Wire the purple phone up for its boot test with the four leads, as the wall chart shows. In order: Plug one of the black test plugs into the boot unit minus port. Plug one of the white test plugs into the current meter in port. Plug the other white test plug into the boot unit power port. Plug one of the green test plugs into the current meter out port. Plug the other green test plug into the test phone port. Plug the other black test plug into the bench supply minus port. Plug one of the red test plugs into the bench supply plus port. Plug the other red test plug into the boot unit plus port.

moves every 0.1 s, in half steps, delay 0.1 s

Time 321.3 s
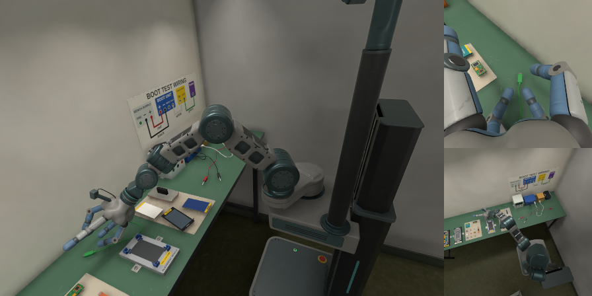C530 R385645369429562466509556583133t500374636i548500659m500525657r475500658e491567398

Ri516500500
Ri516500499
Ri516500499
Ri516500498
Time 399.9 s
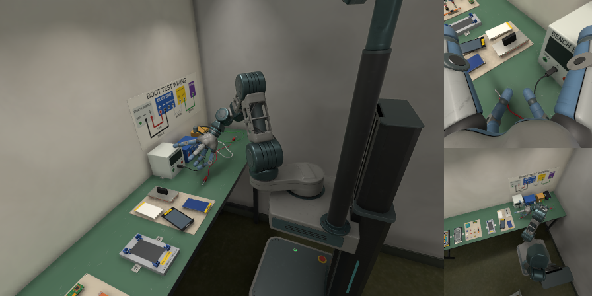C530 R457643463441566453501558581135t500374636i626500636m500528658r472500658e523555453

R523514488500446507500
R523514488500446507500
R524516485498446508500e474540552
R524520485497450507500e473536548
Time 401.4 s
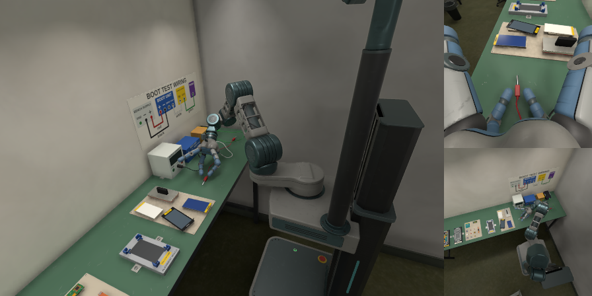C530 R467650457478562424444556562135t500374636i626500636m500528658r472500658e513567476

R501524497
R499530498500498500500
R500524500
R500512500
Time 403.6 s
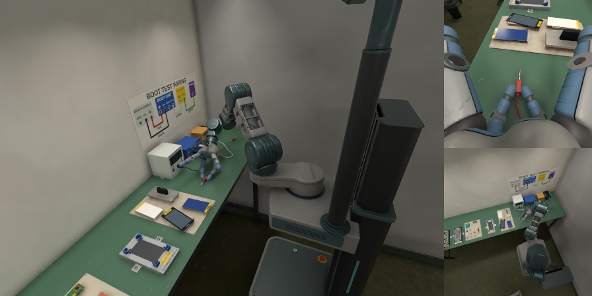C530 R468656457479562424444556561128t500374636i626500636m500521660r482500661e512570477

R500472500
R501464502m500494498r507500497
R501472502
R500484500
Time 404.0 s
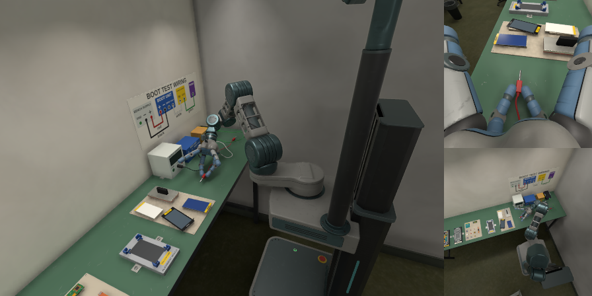C530 R468650457479562424444556561129t500374636i626500636m500522660r483500661e513567476

hold
hold
hold
Rm500486495r514500494
Rm500486494r515500493
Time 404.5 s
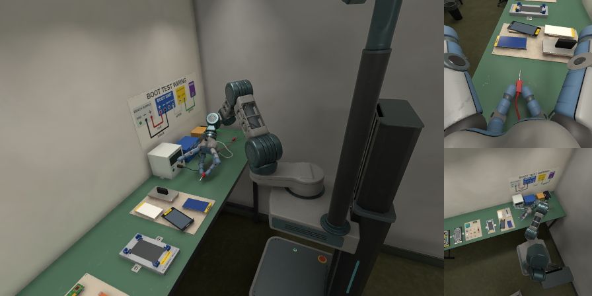C530 R467649457479562424444556561129t500374636i626500636m500522660r483500661e514566475

Rr514500493
hold
Rr513500494
hold
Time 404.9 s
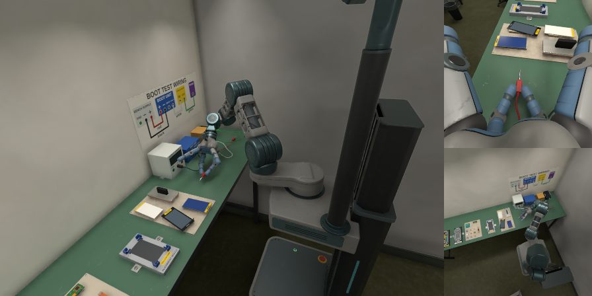C530 R467649457479562424444556561128t500374636i626500636m500521660r484500660e514566476

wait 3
R498494494500502500500
R496488483500504500500
R494476468500508500500
R491466456498512501500
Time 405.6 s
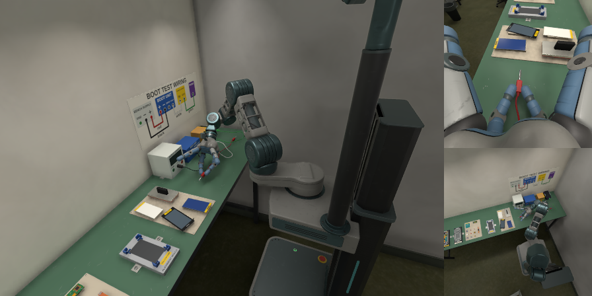C530 R467647455477562425445556562128t500374636i626500636m500521660r484500660e514565474

R486458445498514501500
R485454439500516500500
R485450436500516500500
R487450435500516500500
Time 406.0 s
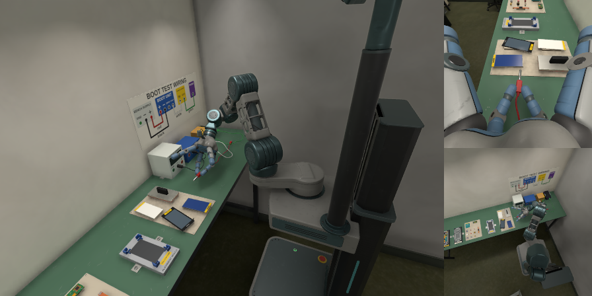C530 R464639443469562428452556568128t500374636i626500636m500521660r484500660e517558461

R486450438498518501500
R485452436498518501500
R485452436498518501500
R485452436500518500500
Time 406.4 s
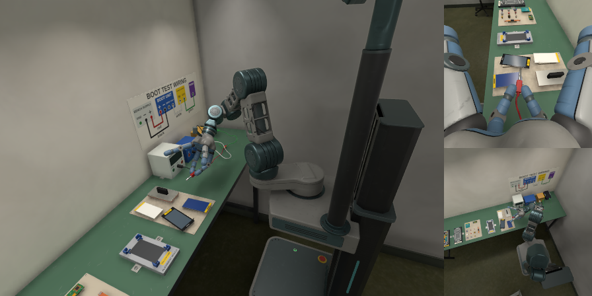C530 R461628430460561432461556573128t500374636i626500636m500521660r484500660e521550444

R485450436500520500500
R485450436498520501500
R485450436498520501500
R484450437500520500500
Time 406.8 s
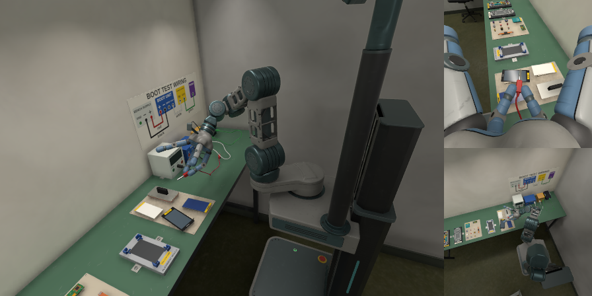C530 R457618417450561438472556578128t500374636i626500636m500521660r484500660e528547425

R484450434500520500500
R484452437498518501500
R485458446498518501500
R488464458498514501500
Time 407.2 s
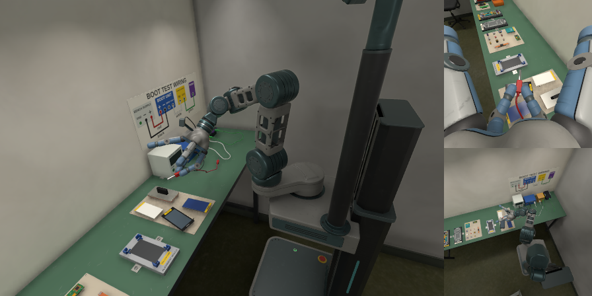C530 R453607402442561447485556581128t500374636i626500636m500521660r484500660e539548403

R493476471501510502500
R497490488
R498496497
hold
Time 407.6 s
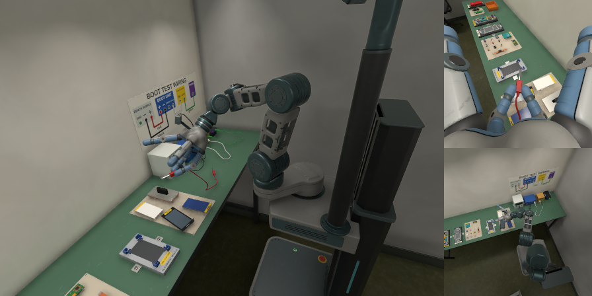C530 R452604398439561450489556582128t500374636i626500636m500521660r484500660e542548399

hold
hold
hold
R501506513499504498500
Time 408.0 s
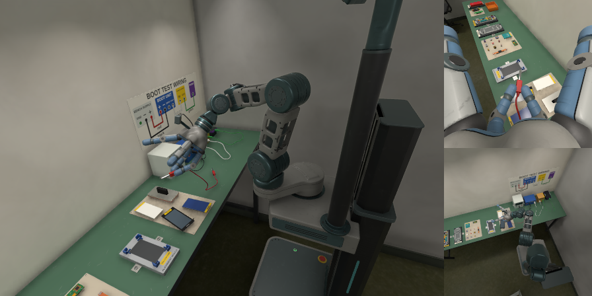C530 R452604398439561450488556582128t500374636i626500636m500521660r484500660e542548399

R504512528499508498500
R505522553497516499500
R507532574497524499500
R507540593498530497500e473494505
